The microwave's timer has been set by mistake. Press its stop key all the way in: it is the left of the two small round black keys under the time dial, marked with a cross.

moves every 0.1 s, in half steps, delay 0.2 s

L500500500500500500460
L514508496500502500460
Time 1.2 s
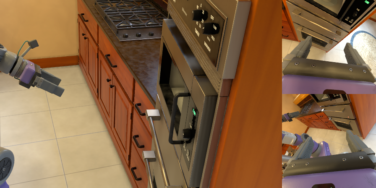C531 R450646347536538585574544449094e366603332 L445648505583554514529481406094e394598424

L532518491502504501460
L557530484504506499500
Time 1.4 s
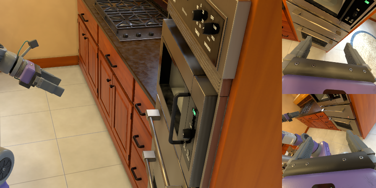C531 R450645347536538585574544449094e366603332 L447649505583554514528481406094e394598424

L578542477504508499500
L589548474504510499460
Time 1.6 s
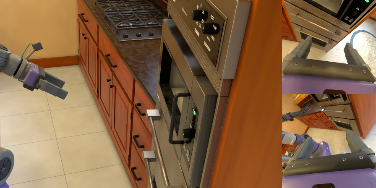C531 R450645347536538585574544449094e366603332 L454653503584553513525483405072e394598425

L592548473506510500460e507494533
L591546475506510500460e511492541
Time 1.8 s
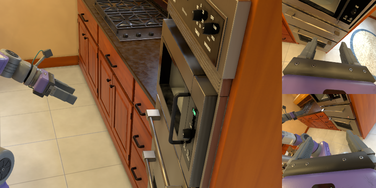C531 R450646347536538585574544449094e366603332 L461657501584553511522484404051e393598427

L591546475506510500463e516492553
L593546475506510500500e521494563
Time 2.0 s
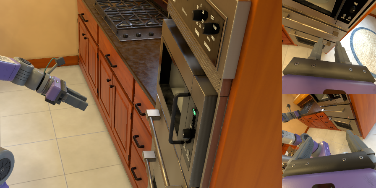C531 R450645347536538585574544449094e366602332 L471662498584553509519486403022e395597431

L595546476506510500500e529496569
L595544476504512499500e538498574
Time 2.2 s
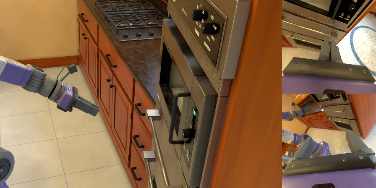C531 R450645347536538585574544449094e366602332 L481667495585553506515488402000e397596438

L594544478504512499500e549502575
L596542480506510500500
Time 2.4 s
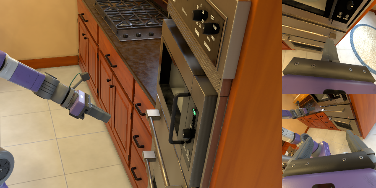C531 R450646347536538585574544449094e366602332 L491671492585553504511490401000e401596446

L597540481506510500500
L597538481506510500500
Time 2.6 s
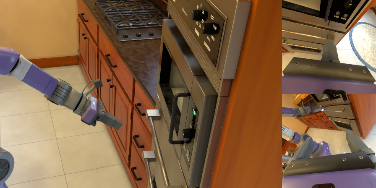C531 R450646347536538585574544449094e366603332 L501676490585553501507492401000e407596454

L599538483506510500500
L600534486507510498500
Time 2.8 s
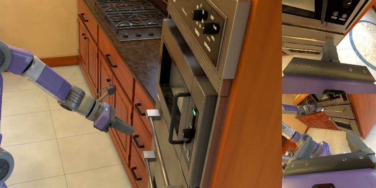C531 R450645347536538585574544449094e366603332 L511680488585553499503494400000e413598462

L601530490505510497500
L596524493504510499500
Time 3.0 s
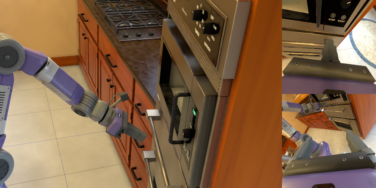C531 R450645347536538585574544449094e366603332 L524685486585553496498497400000e420602469

L584516498504508499500
L565508500504506499500
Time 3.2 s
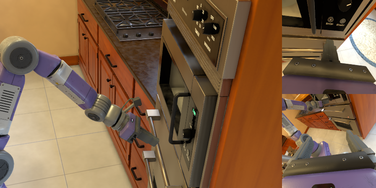C531 R450645347536538585574544449094e366603332 L534688485584553494494498400000e427607476

L545502503
L525500505502502499500
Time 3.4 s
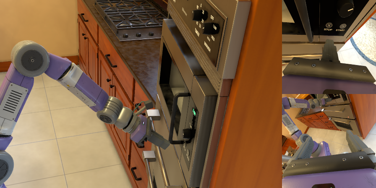C531 R450646347536538585574544449094e366603332 L539688485584553493492499400000e432610479

L512498503
hold
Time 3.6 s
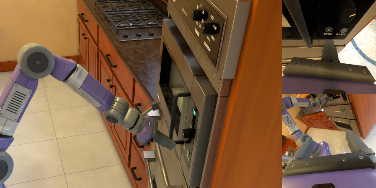C531 R450645347536538585574544449094e366603332 L543688485584553493492500400000e434612480

hold
hold
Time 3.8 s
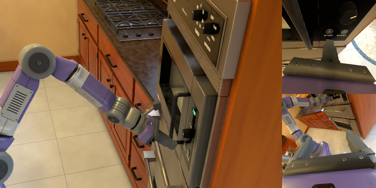C531 R450645347536538585574544449094e366603332 L543688486585553493491500400000e434612480

L502500501
L508500502
L512500502
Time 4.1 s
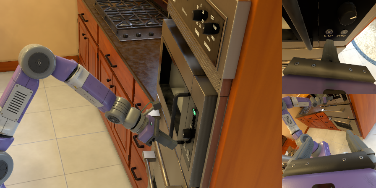C531 R450646347536538585574544449094e366603332 L543688486585553493491500400000e434612480

L512498502
L510500501
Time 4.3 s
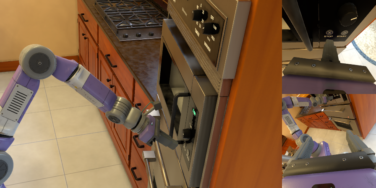C531 R450646347536538585574544449094e366603332 L545688486585553493491500400000e435613481

L510500503
L512500502
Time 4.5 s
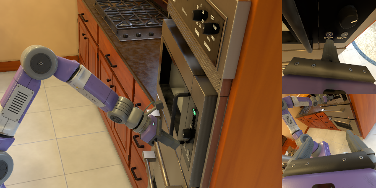C531 R450646347536538585574544449094e366603332 L546688486585553493491500400000e436613481

L512500503
L510500501
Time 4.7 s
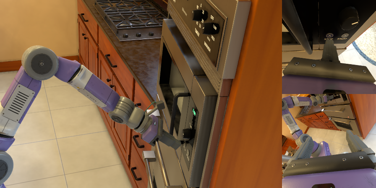C531 R450645347536538585574544449094e366603332 L547688486585553493491500400000e436614482

L510500503
L510500501
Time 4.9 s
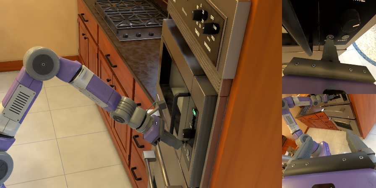C531 R450646347536538585574544449094e366603332 L548688486585553493491500400000e437615482

L508500500
L508498500
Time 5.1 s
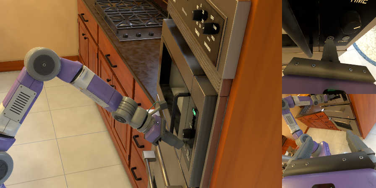C531 R450645347536538585574544449094e366603332 L549688486585553493492500400000e438615483

L508498500
L510498501
